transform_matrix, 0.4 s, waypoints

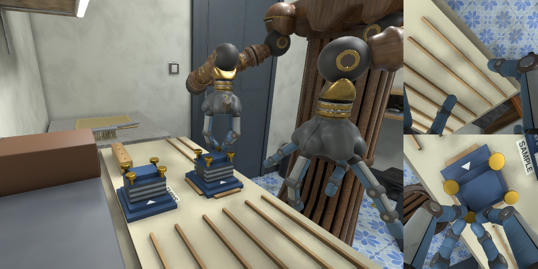R 582 76 125, 8 8 -99, 34 -94 -5, 18, tips 0 -22 177, 16 10 174, -3 16 175, -17 -8 175. L 531 408 115, 0 0 -100, -100 -6 0, 88, tips 0 54 179, 146 0 158, 0 -54 179, -146 0 157. Camera 951 688 391, -42 -85 -31, -90 44 2
right matrix: 0.937 0.339 0.082 0.582 0.333 -0.939 0.083 0.076 0.105 -0.050 -0.993 0.125; gripper: 0.018; thumb: 0.000 -0.022 0.177; index: 0.016 0.010 0.174; middle: -0.003 0.016 0.175; ring: -0.017 -0.008 0.175
left matrix: 0.058 -0.998 0.001 0.531 -0.998 -0.058 -0.004 0.408 0.004 0.000 -1.000 0.115; gripper: 0.088; thumb: 0.000 0.054 0.179; index: 0.146 0.000 0.158; middle: 0.000 -0.054 0.179; ring: -0.146 0.000 0.157

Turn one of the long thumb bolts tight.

right matrix: 0.923 0.377 0.079 0.583 0.370 -0.925 0.089 0.078 0.107 -0.053 -0.993 0.127; gripper: 0.020; thumb: 0.000 -0.023 0.178; index: 0.017 0.010 0.175; middle: -0.003 0.017 0.175; ring: -0.019 -0.008 0.176
left matrix: 0.058 -0.998 -0.001 0.532 -0.998 -0.058 -0.008 0.408 0.008 0.002 -1.000 0.115; index: 0.146 0.000 0.157; ring: -0.146 0.000 0.158
